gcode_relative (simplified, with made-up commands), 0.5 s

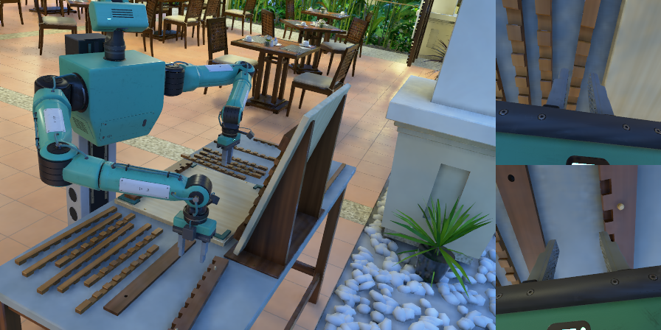R 726 -194 67, 0 0 -100, 92 39 0, 55. L 330 361 53, 0 0 -100, 20 -98 0, 26. Base. Camera 1467 -943 863, -56 71 -43, 74 66 13

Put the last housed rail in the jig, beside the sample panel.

T1 G91 G1 X74.7 Y-39.9 Z-8.7 A0.1 B0.3 C1.1 S54.8
T2 G91 G1 X0.3 Y-0.2 Z0.2
